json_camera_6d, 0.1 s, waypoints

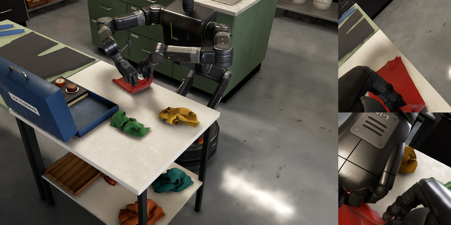R -185 -153 1768, 13 73 67, 69 41 -59, 0, tips 16 41 125, 25 51 126, 6 50 124, -10 43 56, -22 42 51. L -117 -191 1823, -3 79 62, 72 44 -53, 0, tips 14 -35 125, 24 -49 125, 7 -50 126, -10 -43 56, -22 -42 51. Base. Camera 1044, 3 -79 -61
{"right": {"position": [-0.185, -0.153, 1.768], "rotation": [0.708, -0.540, 0.455, 0.695, 0.414, -0.588], "gripper": 0.000, "thumb": [0.016, 0.041, 0.125], "index": [0.025, 0.051, 0.126], "middle": [0.006, 0.050, 0.124], "ring": [-0.010, 0.043, 0.056], "little": [-0.022, 0.042, 0.051]}, "left": {"position": [-0.117, -0.191, 1.823], "rotation": [0.692, -0.430, 0.580, 0.722, 0.443, -0.532], "gripper": 0.000, "thumb": [0.014, -0.035, 0.125], "index": [0.024, -0.049, 0.125], "middle": [0.007, -0.050, 0.126], "ring": [-0.010, -0.043, 0.056], "little": [-0.022, -0.042, 0.051]}, "base": [0.000, 0.000, 0.000]}

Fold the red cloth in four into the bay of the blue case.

{"right": {"position": [-0.190, -0.166, 1.766], "rotation": [0.711, -0.542, 0.448, 0.697, 0.455, -0.555], "gripper": 0.000, "thumb": [0.017, 0.066, 0.115], "index": [0.021, 0.040, 0.122], "middle": [0.006, 0.041, 0.120], "ring": [-0.011, 0.043, 0.056], "little": [-0.022, 0.042, 0.050]}, "left": {"position": [-0.121, -0.204, 1.821], "rotation": [0.692, -0.429, 0.581, 0.719, 0.487, -0.496], "gripper": 0.000, "thumb": [0.017, -0.060, 0.115], "index": [0.021, -0.040, 0.121], "middle": [0.005, -0.038, 0.119], "ring": [-0.010, -0.043, 0.056], "little": [-0.022, -0.042, 0.051]}, "base": [0.000, 0.000, 0.001]}
